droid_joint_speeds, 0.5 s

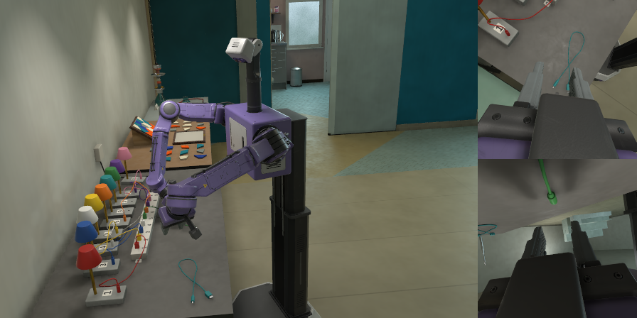R joints 104 14 29 93 32 -57 58, 369 -12 884, -50 65 -57, -79 -61 0, 39. L joints 136 57 19 59 18 -107 -68, 528 469 1117, 6 -64 -77, -99 -15 5, 40. Torso joints 815. Base. Camera 716 1592 1757, -32 -88 -36, -93 36 -4

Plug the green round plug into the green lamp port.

[-0.22, -0.09, 0.00, -0.19, -0.01, 0.01, -0.06, 0.72, 0.01, 0.00, 0.00, 0.01, 0.00, 0.00, 0.00, 0.58, 0.000, 0.000, 0.000, 0.000]
